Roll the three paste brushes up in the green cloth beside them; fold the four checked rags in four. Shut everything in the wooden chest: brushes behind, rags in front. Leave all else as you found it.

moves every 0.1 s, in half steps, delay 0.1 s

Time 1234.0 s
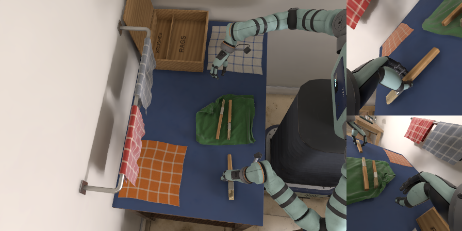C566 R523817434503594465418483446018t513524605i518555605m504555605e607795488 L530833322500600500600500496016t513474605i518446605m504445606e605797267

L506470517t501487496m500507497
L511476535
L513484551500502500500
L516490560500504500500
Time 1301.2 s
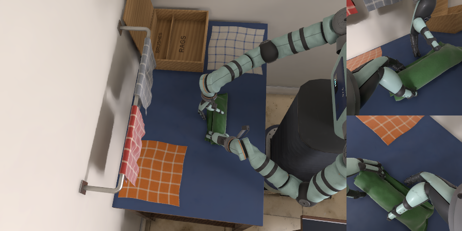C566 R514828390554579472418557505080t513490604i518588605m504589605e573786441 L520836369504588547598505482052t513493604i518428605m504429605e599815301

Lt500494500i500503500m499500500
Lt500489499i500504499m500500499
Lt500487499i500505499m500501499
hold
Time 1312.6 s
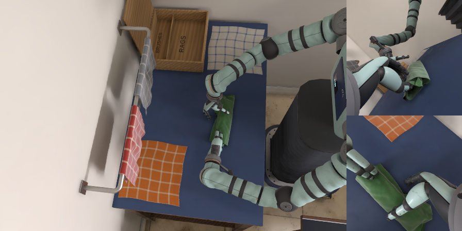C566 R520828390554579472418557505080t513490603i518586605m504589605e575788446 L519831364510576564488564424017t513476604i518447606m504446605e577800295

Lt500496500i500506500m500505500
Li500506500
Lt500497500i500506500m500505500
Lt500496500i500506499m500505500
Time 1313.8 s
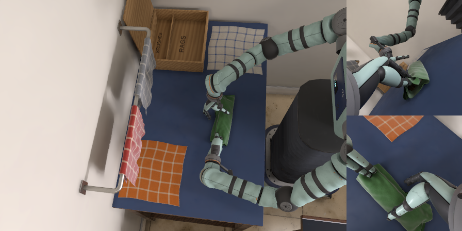C566 R520828390554579472418557505080t513490603i518586605m504589605e575788446 L519831364510576564488564424000t513469605i518458605m503459605e577800295

Li498512495
hold
Lt502483494
hold
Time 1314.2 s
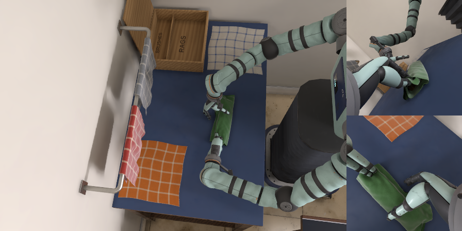C566 R520828390554579472418557505080t513490603i518586605m504589605e575788446 L519831364510576564488564424000t512470605i516459605m503460606e577800295

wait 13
L502494502
L504490501
L504486499
L504484499
L504482501
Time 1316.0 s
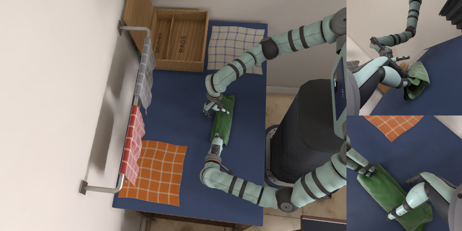C566 R520828390554579472418557505080t513490603i518586605m504589605e575788446 L520829364510576564488564424000t512470605i516459605m503460606e577800294

L504480501
L504478499
L504478499
L504478501
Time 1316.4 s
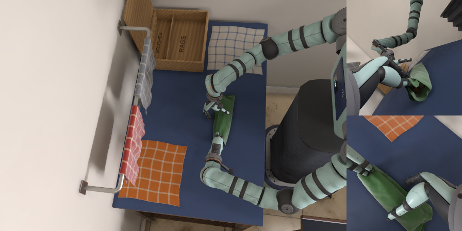C566 R520828390554579472418557505080t513490603i518586605m504589605e575788446 L520825364510577563488564424000t512470605i516459605m503460606e577799293

L504480501
L504480501
L504478501
L504480501
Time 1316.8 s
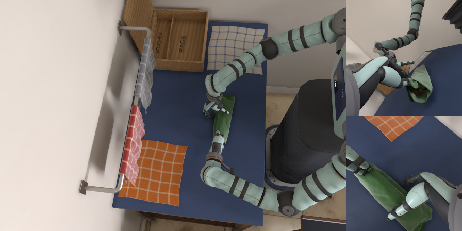C566 R520828390554579472418557505080t513490603i518586605m504589605e575788447 L520822364510577564488564424000t512470605i516459605m503460606e577798291

L504482499
L504484499
L502488502
L502494502
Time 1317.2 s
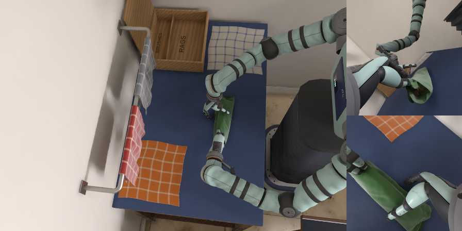C566 R520828390554579472418557505080t513490603i518586605m504589605e575788447 L521819364510577564488564424000t512470605i516459605m503460606e577797290

hold
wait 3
L502494502
R504498501 L504490499
R506498501 L504486499
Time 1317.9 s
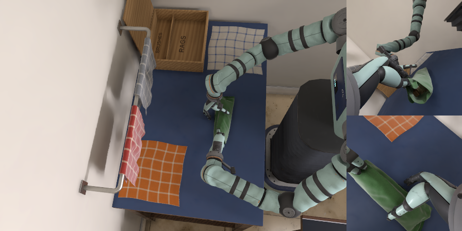C566 R520828390554579472418557505080t513490603i518586605m504589605e575788447 L521818364510576564488564424000t512470605i516459605m503460606e577797290

R508498501 L504484501
R508500501 L504482501
R508500501 L504484501
L504486501
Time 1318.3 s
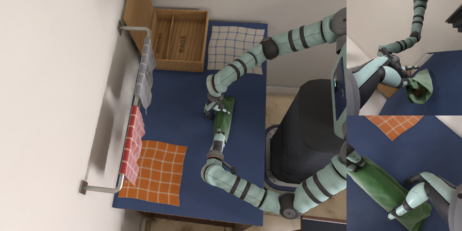C566 R521828390554579472418557506080t513490603i518586605m504589605e576789447 L521815364510577564488564424000t512470605i516459605m503460606e577797289

R504496501 L504490501
hold
L502496500
hold
hold
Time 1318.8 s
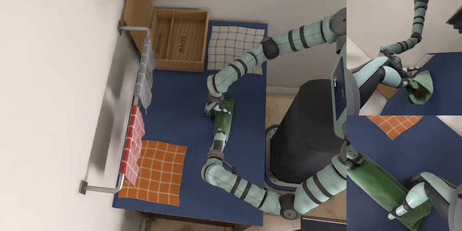C566 R521828390554579472418557506080t513490603i518586605m504589605e576789447 L521814364510576564488564424000t512470605i516459605m503460606e577796288

R506498499
R510498499
R514496500
R518496500
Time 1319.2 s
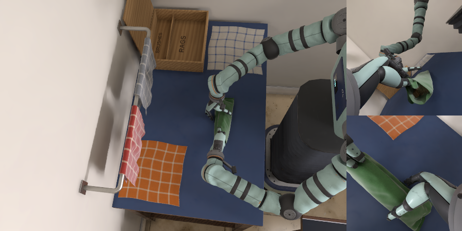C566 R523828389554580472418557506080t513490603i518587605m504589605e576790448 L521814364510576564488564424000t512470605i516459605m503460606e577796288

R522498499
R522498499
R522496499
R522496499
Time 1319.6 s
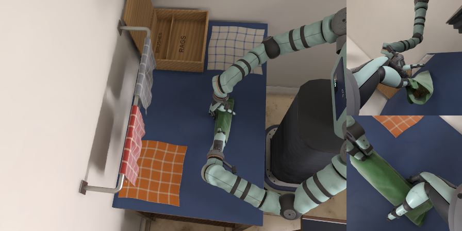C566 R527828389554580472418557506080t513490603i518587605m504589605e578792450 L522814364510576564488564424000t512470605i516459605m503460606e577796288

R522496499
R520496499
R516498498
R510498499i500502499
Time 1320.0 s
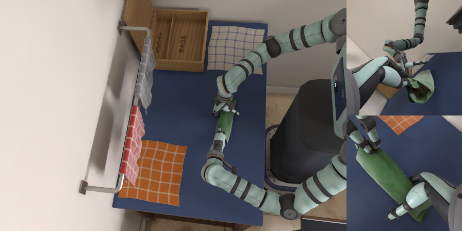C566 R531828389554580472418557506080t513490603i518587605m504589605e580793452 L522814364510576564488564424000t512470605i516459605m503460606e577796288

hold
hold
Ri500503499
Ri500504499
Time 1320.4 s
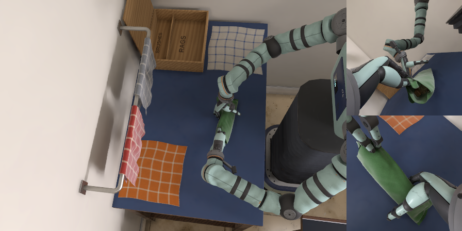C566 R531829388554579472418557506080t513490603i518586605m504589605e580793452 L521814364510576564488564424000t512470605i516459605m503460606e577796288

R504496501i500503499
hold
R502498502500502502500t500509501i500494501m500495500
R504500499501504508500i500488501m500489500 L504494501
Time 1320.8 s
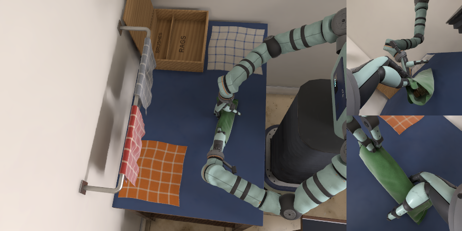C566 R531829388553580472418557506080t513492604i518587605m504588605e580793452 L522814364510576564488564424000t512470605i516459605m503460606e577796288

R506502499502504512500i500488501m500488500 L506492501
R506502499502504514500t500505500i500495500m500495500
R506502499502506514500t500502500i500501500 L504494501
R506502499502506514500t500506500i500497500m500499500 L504492501
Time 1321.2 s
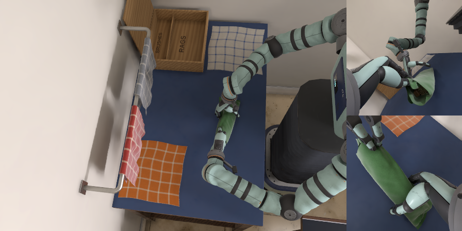C566 R532830388544585471413548510064t513501604i518578606m504578605e583796453 L522813364510576564488564424000t512470605i516459605m503460606e577796288

R506502499502504514500t500501500i500500499m500499500 L506492499
R506502499502504514500t500505500i500497500m500497500 L506494499
R504502499502506514500t499500500i500499500m500498500 L504494501
R504502499502506512500t500499500i500499500 L504492501
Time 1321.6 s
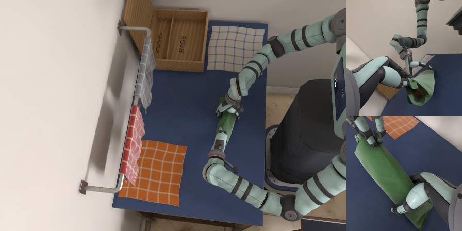C566 R532831388533590471409538514059t513504605i518576605m504576605e585798455 L523813364510576564488564424000t512470605i516459605m503460606e578796287

R506504499502504512500t500499500 L504492501
R508502499502504514500 L506494501
R508502499502506514500 L506494499
R508502499502506514500 L504492499
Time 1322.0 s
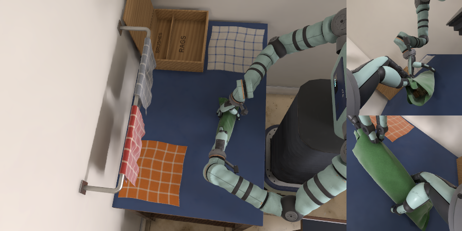C566 R533833387523593471406529518059t513503605i518575605m504576605e588801455 L523812363510577564488564424000t512470605i516459605m503460606e578796287

R508500499502504512500
hold
L504496501
R502498500
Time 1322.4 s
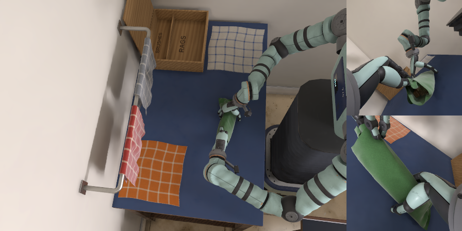C566 R533833387518594471405524520059t513503605i518575605m504576605e590802456 L524811363510576564488564424000t512470605i516459605m503460606e578796286

hold
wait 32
R502498502500500502500t500505500i500494500m500495500
R502498502501500504500t500510500i500488500m500489500
R504498501501500506500t500512500i500487500m500488500
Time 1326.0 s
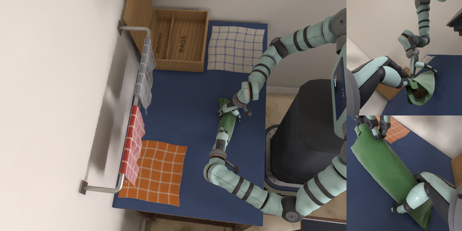C566 R533833387517594472405523520050t513507605i518570605m504571605e590802456 L524811363510576564488564424000t512470605i516459605m503460606e578796286

R506500501503502508500t500511500i500488500m500488500
R504500501503502510500t500510500i500488500m500488500
R504500501502500512500t500510500i500489500m500492500
R504502501502500512500t500498500i500501500m500495500
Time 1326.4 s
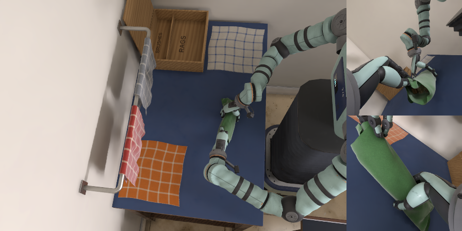C566 R534834387509596473404516521028t513516605i518558606m504556605e592803456 L524811363510576564488564424000t512470605i516459605m503460606e578796286

R506502501504500512500t500502499i500497499
R504500501503502510500t500508498i500494498m500497499
R504500501501502510500t500511498i500491499m500496499
R504500501501500508500
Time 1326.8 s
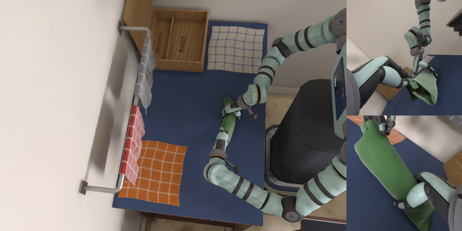C566 R534835387502597475403507522022t513519604i518554605m504553605e594805457 L524811363510576564488564424000t512470605i516459605m503460606e578796286

R504500501501500504500t500507499
Rt500507499i499496499m500499500
Rt500508499i499496499m500499500
Ri500496499
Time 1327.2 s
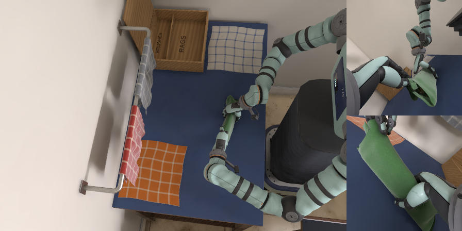C566 R534835387500597475403506523018t513520604i517552605m504551604e594805457 L524811363510576564488564424000t512470605i516459605m503460606e578796286

Rm500498500
Rt500508498i500496499
Rm500498500
Ri500496500
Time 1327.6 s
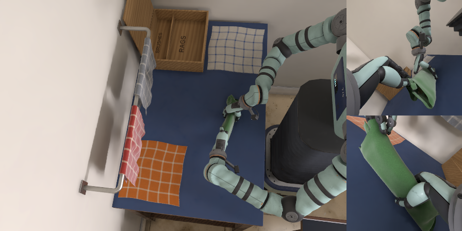C566 R534835387500597475403506523013t514523604i518551604m504549604e594805457 L524811363510576564488564424000t512470605i516459605m503460606e578796286

hold
Rt500506499i500496500m500499500
hold
Rt499504500
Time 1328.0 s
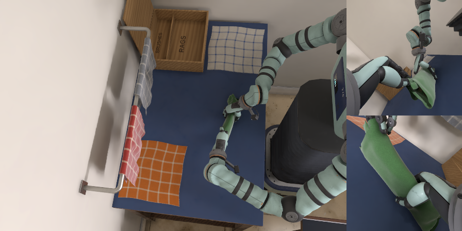C566 R534835387500597475403506523010t514525604i518548605m504548604e594805457 L524811363510576564488564424000t512470605i516459605m503460606e578796286

Rt499502500i500499500
hold
hold
Rt499501500
hold
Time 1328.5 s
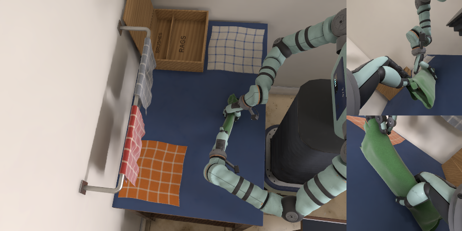C566 R534835387500597475403506523010t513525604i518548605m504547604e594805457 L524811363510576564488564424000t512470605i516459605m503460606e578796286

hold
Rt500501500
hold
R500494500502500502500t500505499i500497499m500498500
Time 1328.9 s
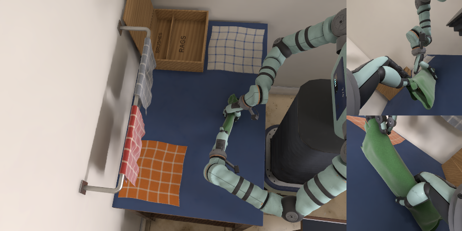C566 R534835387500597475403506523010t513524605i518548605m504547604e594805457 L524811363510576564488564424000t512470605i516459605m503460606e578796286

Rt500508498i500496499m500497500
R498490500504498499500t500509498i500496499
R496486499508498501500i500496499
R496484499510498501500m500498500
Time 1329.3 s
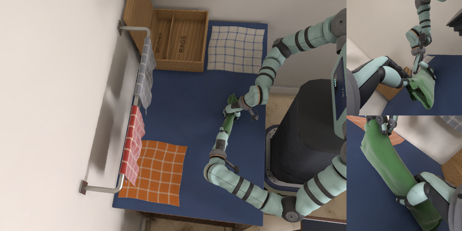C566 R533834387500598478403505522005t513528604i518546605m504545605e593804456 L524811363510576564488564424000t512470605i516459605m503460606e578796286

R496482499510496501500t500501500i500499500m499500500
R494480497510496501500t500499500
R494480497512498500500t500499500
R494482499512498500500
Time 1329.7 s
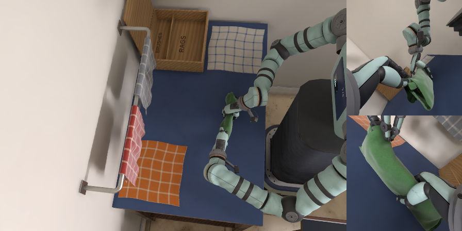C566 R532831387500599486402503520005t513528604i518546605m503545605e590803452 L524811363510576564488564424000t512470605i516459605m503460606e578796286

R496482499510496501500
R496482499510496501500
R494482499510498501500
R496486499508498501500
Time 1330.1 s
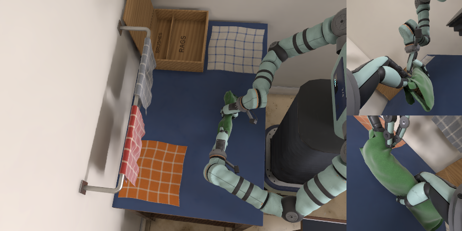C566 R530827386500600496402501518006t513527604i518546605m503545605e587801449 L524811363510576564488564424000t512470605i516459605m503460606e578796286

R500490498506498501500
R500492500
hold
Rt500501500
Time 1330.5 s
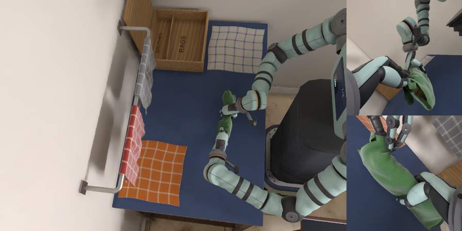C566 R529827386500600498401500517006t513527604i518546605m503545605e586801448 L524811363510576564488564424000t512470605i516459605m503460606e578796286

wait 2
Rt500503499m501499500
Rt501507499i499496499m501498500
Rt501508498i499495498m501497499
hold
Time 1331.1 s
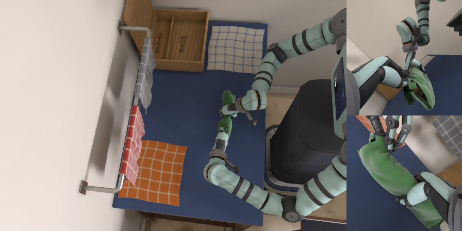C566 R529827386500600498401500517004t513528604i518546605m504544605e586801448 L524811363510576564488564424000t512470605i516459605m503460606e578796286

Rt501507498i500495498
hold
hold
hold
L502498502t502488496i501506498m501501499
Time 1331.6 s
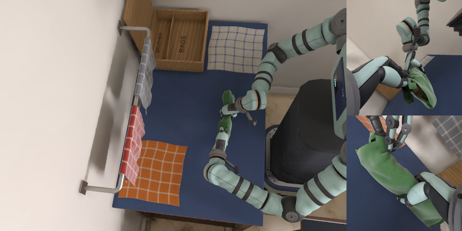C566 R529827386500600498401500517001t513530604i518545605m504543604e586801448 L524811363510576564488564424000t512470605i516459605m503460606e578796286

Lt502498498i502495500m501492499
Lt501506499i501491500m501487500
Lt500508499i500487500m500487500
Lt500509500i500487500m500490500
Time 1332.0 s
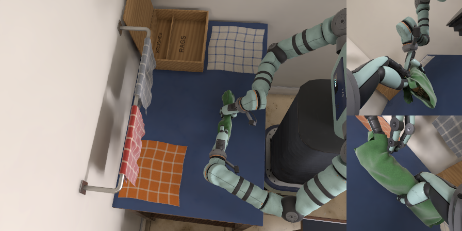C566 R529827386500600498401500517001t513530604i518545605m504543604e586801448 L524812363510576564488564424011t513473604i518451605m504449605e578796286

Lt500504500i500492500m500496500
Li500497500
hold
L502498500
L502500498
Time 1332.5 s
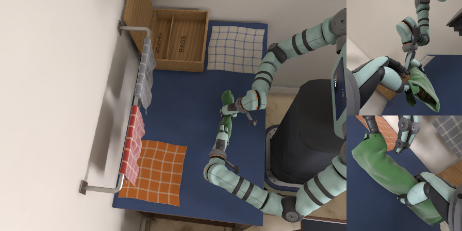C566 R529827386500600498401500517001t513530604i518545605m504543604e586801448 L524812363510576564488564424021t513477604i518444605m504444605e578796286

L501500496
L501498494
L501498490
L500498486
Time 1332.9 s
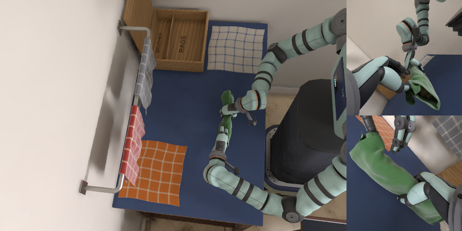C566 R529827386500600498401500517001t513530604i518545605m504543604e586801448 L523812361510576564488564425021t513477604i518444605m504444605e579796286

L500496482
L499496480
L499496480
L499496480
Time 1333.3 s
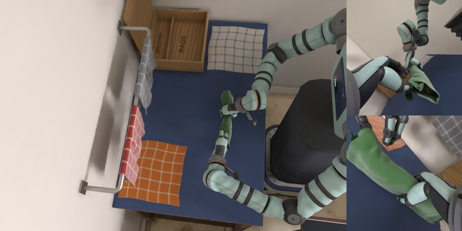C566 R529827386500600498401500517001t513530604i518545605m504543604e586801448 L523812357510576564488565425021t513477604i518444605m504444605e579795284

L499496476
L500494470
L502494466
L501492464
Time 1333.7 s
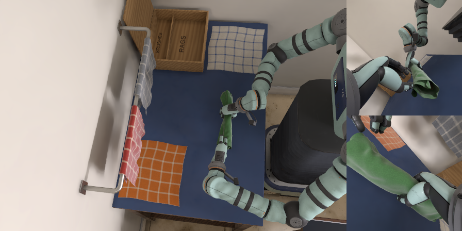C566 R529827386500600498401500517001t513531604i518545605m504543604e586801448 L522812350510576564488565425021t513477604i518444605m504444605e580794281

L501490462
L501490464
L501492474
L502494484
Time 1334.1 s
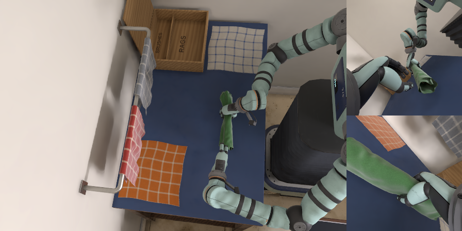C566 R529826386500600498401500517001t513531604i518545605m504543604e586801448 L522810342510576564488564425020t513477604i518444605m504444605e582792277

hold
L502496500
hold
hold
R502494502 L502496500498498500500
